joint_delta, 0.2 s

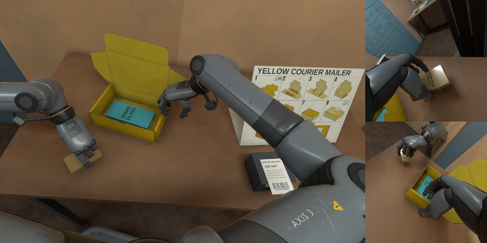R joints 59 68 -61 106 112 -59 -51, 535 -138 140, 0 0 -100, -3 100 0, 37, tips 17 20 123, 26 73 125, 6 74 125, -15 73 121. L joints 32 67 -55 132 94 -63 -59, 342 92 54, 0 -3 -100, 47 88 -3, 35, tips 16 -9 123, 26 -76 125, 6 -45 63, -14 -43 56. Torso joints 644. Base. Camera 124 -216 654, 60 7 -80, 25 -96 11

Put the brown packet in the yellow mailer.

R500500500500500500500499t500500500i500500500r500499500 L506506511510512494509485t502487499i499511498m500500500r500500500 B500500500
